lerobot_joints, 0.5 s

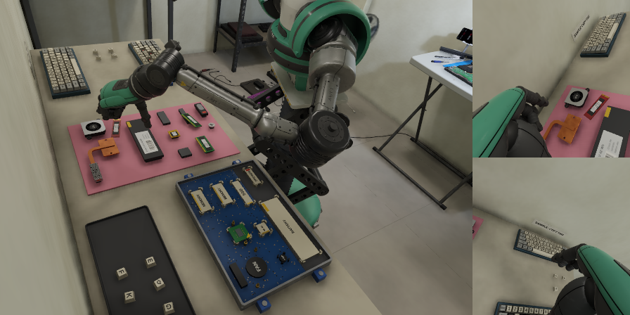R joints 109 41 -70 113 -109 99 -113, 490 -86 290, 0 0 -100, 100 0 0, 96, tips 15 -12 123, 21 106 124, 4 106 125, -13 107 122, -28 104 102. L joints 48 65 -28 103 79 -64 8, 558 288 132, 3 -19 -98, -94 33 -9, 71, tips 16 12 123, 15 -105 124, 6 -44 74, -10 -40 66, -22 -39 60. Torso joints 216. Base. Camera 464 945 620, -21 -71 -67, -98 17 14
{"right_j1.pos": 108.6, "right_j2.pos": 40.8, "right_j3.pos": -70.0, "right_j4.pos": 113.4, "right_j5.pos": -108.6, "right_j6.pos": 99.0, "right_j7.pos": -112.5, "right_grip.pos": 100, "right_thumb_x.pos": 14.9, "right_thumb_y.pos": -12.0, "right_thumb_z.pos": 123.1, "right_index_x.pos": 21.1, "right_index_y.pos": 105.6, "right_index_z.pos": 124.2, "right_middle_x.pos": 3.9, "right_middle_y.pos": 106.3, "right_middle_z.pos": 125.3, "right_ring_x.pos": -12.5, "right_ring_y.pos": 106.7, "right_ring_z.pos": 121.6, "right_little_x.pos": -28.1, "right_little_y.pos": 104.4, "right_little_z.pos": 102.2, "left_j1.pos": 47.8, "left_j2.pos": 65.4, "left_j3.pos": -27.8, "left_j4.pos": 103.3, "left_j5.pos": 78.9, "left_j6.pos": -63.8, "left_j7.pos": 7.6, "left_grip.pos": 74, "left_thumb_x.pos": 15.6, "left_thumb_y.pos": 11.9, "left_thumb_z.pos": 122.8, "left_index_x.pos": 15.4, "left_index_y.pos": -105.5, "left_index_z.pos": 123.8, "left_middle_x.pos": 6.4, "left_middle_y.pos": -43.6, "left_middle_z.pos": 74.2, "left_ring_x.pos": -10.2, "left_ring_y.pos": -40.4, "left_ring_z.pos": 66.4, "left_little_x.pos": -21.6, "left_little_y.pos": -39.1, "left_little_z.pos": 60.0, "t1.pos": 215.6, "forward.pos": 0.0, "left.pos": 0.0, "turn_left.pos": 0.0}

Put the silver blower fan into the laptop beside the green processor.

{"right_j1.pos": 108.4, "right_j2.pos": 40.9, "right_j3.pos": -70.1, "right_j4.pos": 113.4, "right_j5.pos": -108.7, "right_j6.pos": 98.8, "right_j7.pos": -112.5, "right_grip.pos": 100, "right_thumb_x.pos": 14.9, "right_thumb_y.pos": -12.0, "right_thumb_z.pos": 123.1, "right_index_x.pos": 21.1, "right_index_y.pos": 105.6, "right_index_z.pos": 124.3, "right_middle_x.pos": 3.9, "right_middle_y.pos": 106.3, "right_middle_z.pos": 125.3, "right_ring_x.pos": -12.6, "right_ring_y.pos": 106.7, "right_ring_z.pos": 121.6, "right_little_x.pos": -28.2, "right_little_y.pos": 104.3, "right_little_z.pos": 102.2, "left_j1.pos": 73.1, "left_j2.pos": 61.8, "left_j3.pos": -57.5, "left_j4.pos": 104.4, "left_j5.pos": 83.2, "left_j6.pos": -58.1, "left_j7.pos": 8.6, "left_grip.pos": 75, "left_thumb_x.pos": 15.4, "left_thumb_y.pos": 12.0, "left_thumb_z.pos": 122.8, "left_index_x.pos": 15.5, "left_index_y.pos": -105.3, "left_index_z.pos": 124.0, "left_middle_x.pos": 6.3, "left_middle_y.pos": -43.9, "left_middle_z.pos": 74.8, "left_ring_x.pos": -10.2, "left_ring_y.pos": -40.4, "left_ring_z.pos": 66.7, "left_little_x.pos": -21.1, "left_little_y.pos": -39.2, "left_little_z.pos": 60.4, "t1.pos": 216.9, "forward.pos": 0.1, "left.pos": 0.1, "turn_left.pos": 0.0}
